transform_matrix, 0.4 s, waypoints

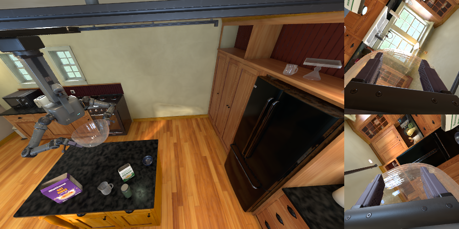R 640 -256 485, 98 21 -2, -10 40 -91, 74. L 690 54 481, 86 -51 -3, 22 33 92, 74. Base. Camera 1838 -487 1367, -40 70 -59, 89 46 -5
right matrix: 0.182 -0.101 0.978 0.640 -0.894 0.398 0.208 -0.256 -0.410 -0.912 -0.017 0.485; gripper: 0.074
left matrix: 0.460 0.221 0.860 0.690 0.796 0.325 -0.510 0.054 -0.392 0.919 -0.027 0.481; gripper: 0.074
base: 0.000 0.000 0.000

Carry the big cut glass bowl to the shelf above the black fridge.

right matrix: 0.192 -0.086 0.978 0.670 -0.892 0.400 0.210 -0.226 -0.409 -0.912 0.000 0.582
left matrix: 0.513 0.227 0.828 0.707 0.753 0.343 -0.561 0.067 -0.412 0.911 0.005 0.583; gripper: 0.073
base: 0.000 0.000 0.001
